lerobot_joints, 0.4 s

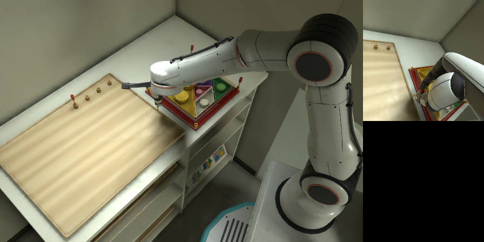R joints 9 18 117 -70 43 93, 604 -186 126, 3 -1 -100, 41 -91 3, 0, tips 21 51 176, 23 79 178, 9 64 90, -15 61 80, -31 59 72. Torso joints 530. Base. Camera 277 496 1044, 19 -55 -81, -92 -38 4
{"j1.pos": 8.6, "j2.pos": 18.1, "j3.pos": 116.6, "j4.pos": -70.1, "j5.pos": 42.6, "j6.pos": 93.3, "grip.pos": 0, "thumb_x.pos": 21.5, "thumb_y.pos": 51.3, "thumb_z.pos": 176.2, "index_x.pos": 22.9, "index_y.pos": 79.4, "index_z.pos": 177.5, "middle_x.pos": 9.4, "middle_y.pos": 63.8, "middle_z.pos": 89.5, "ring_x.pos": -14.7, "ring_y.pos": 61.1, "ring_z.pos": 79.5, "little_x.pos": -31.3, "little_y.pos": 59.3, "little_z.pos": 72.3, "t1.pos": 530.3, "forward.pos": 0.0, "left.pos": 0.0, "turn_left.pos": 0.0}

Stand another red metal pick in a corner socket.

{"j1.pos": 12.9, "j2.pos": 6.3, "j3.pos": 132.8, "j4.pos": -73.3, "j5.pos": 38.0, "j6.pos": 96.4, "grip.pos": 0, "thumb_x.pos": 22.5, "thumb_y.pos": 59.7, "thumb_z.pos": 173.0, "index_x.pos": 24.1, "index_y.pos": 71.5, "index_z.pos": 174.8, "middle_x.pos": 9.2, "middle_y.pos": 63.3, "middle_z.pos": 89.5, "ring_x.pos": -15.1, "ring_y.pos": 61.5, "ring_z.pos": 79.1, "little_x.pos": -30.1, "little_y.pos": 59.3, "little_z.pos": 72.7, "t1.pos": 530.3, "forward.pos": 0.0, "left.pos": 0.0, "turn_left.pos": 0.0}
